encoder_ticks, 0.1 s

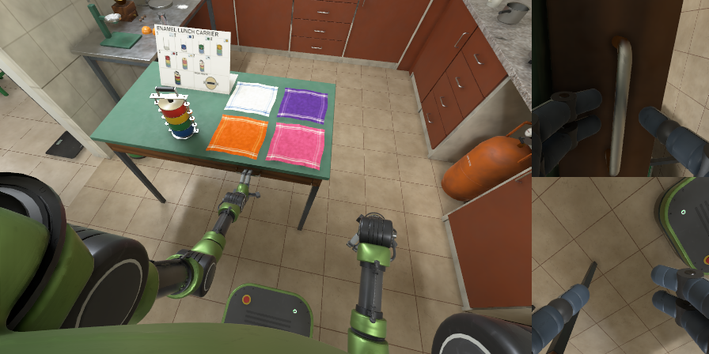R joints 1 -18 123 -19 -70 -150, 400 -261 862, 0 0 -100, -87 50 0, 50, tips 0 -34 146, 12 33 146, -12 33 147. L joints -1 5 59 -2 -26 3, 651 217 737, 98 0 -21, -21 1 -98, 30, tips 0 24 145, 12 -23 147, -12 -23 147. Torso joints 661. Base. Camera 100 14 1653, 52 11 -85, 21 -98 0
2061,1839,3449,1830,1256,341,50,0,-34,146,12,33,146,-12,33,147,2038,2110,2720,2023,1749,2077,30,0,24,145,12,-23,147,-12,-23,147,661,0,0,2048

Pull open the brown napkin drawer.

2061,1838,3449,1830,1256,341,50,0,-34,146,12,33,146,-12,33,146,2038,2124,2699,2023,1754,2077,30,0,24,145,12,-23,147,-12,-23,147,661,0,0,2048
